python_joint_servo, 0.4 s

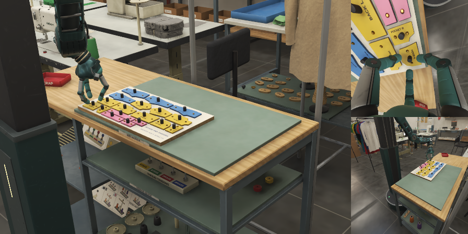R joints -69 28 55 -37 -94 -67, 303 386 63, 3 7 -100, -74 67 2, 39, tips 0 -29 153, 23 14 152, -24 14 153. Torso joints 811. Base. Camera -480 -1097 725, 56 71 -42, 77 -64 -5
arm.servo_j([-1.199, 0.491, 0.957, -0.651, -1.640, -1.164])
arm.gripper.move(0.039)
arm.move_thumb(0.000, -0.029, 0.153)
arm.move_index(0.023, 0.014, 0.152)
arm.move_middle(-0.024, 0.014, 0.153)
torso.move(0.811)
base.move(0.000, 0.000, 0.000)

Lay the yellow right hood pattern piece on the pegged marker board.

arm.servo_j([-1.099, 0.319, 1.338, -0.657, -1.842, -1.248])
arm.gripper.move(0.050)
arm.move_thumb(0.000, -0.033, 0.153)
arm.move_index(0.029, 0.016, 0.152)
arm.move_middle(-0.028, 0.017, 0.152)
